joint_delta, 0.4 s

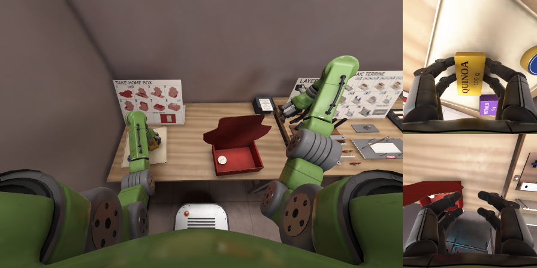R joints 31 20 79 12 79 -159 128, 522 -417 271, -1 17 -98, 8 -98 -18, 30, tips 18 -23 147, 18 23 147, -18 23 147, -18 -23 147. L joints 15 1 37 63 45 -126 -28, 508 313 30, 0 0 -100, -55 84 0, 49, tips 18 33 146, 18 -33 146, -18 -33 146, -18 33 146. Torso joints 753. Base. Head 0 57. Camera 104 -1 785, 54 0 -84, 0 -100 0

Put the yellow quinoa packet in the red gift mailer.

R501505514478493508492501i500500500m500500500r500500500 L485455592538601351612485t500486497i500521494m500520495r500480494 T495 B500500500
